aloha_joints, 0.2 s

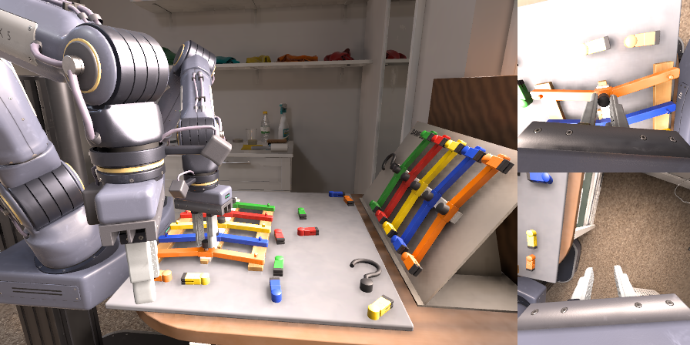R joints 33 7 10 94 -21 72 -37, 381 -429 984, 0 0 -100, 34 -94 0, 34. L joints -37 52 20 89 -32 62 -33, 358 -140 876, 0 0 -100, -97 26 0, 19. Torso joints 448. Base. Camera 544 -708 1190, -12 95 -27, 99 12 -2
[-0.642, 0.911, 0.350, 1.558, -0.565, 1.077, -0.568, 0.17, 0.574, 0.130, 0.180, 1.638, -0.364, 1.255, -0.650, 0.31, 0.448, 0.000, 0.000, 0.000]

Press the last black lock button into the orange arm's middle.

[-0.644, 0.917, 0.349, 1.551, -0.565, 1.079, -0.567, 0.00, 0.574, 0.131, 0.180, 1.638, -0.364, 1.255, -0.651, 0.31, 0.448, 0.000, 0.000, 0.000]
